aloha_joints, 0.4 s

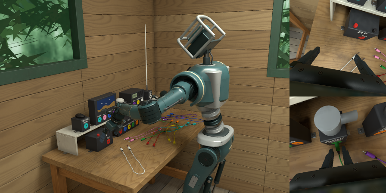R joints 43 46 -61 97 36 -65 49, 543 -244 869, 50 0 -87, 1 -100 0, 27. L joints 8 84 -24 119 59 -54 39, 439 397 964, 50 -1 -87, 0 -100 1, 110. Torso joints 466. Base. Camera -493 1423 1559, 53 -80 -26, -84 -55 -3
[0.146, 1.469, -0.419, 2.072, 1.029, -0.945, 0.681, 1.00, 0.744, 0.802, -1.063, 1.694, 0.628, -1.136, 0.860, 0.24, 0.466, 0.000, 0.000, 0.000]

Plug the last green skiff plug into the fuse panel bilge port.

[0.147, 1.468, -0.419, 2.071, 1.029, -0.945, 0.681, 1.00, 0.752, 0.927, -1.065, 1.995, 0.673, -1.241, 0.899, 0.24, 0.466, 0.000, 0.000, 0.000]
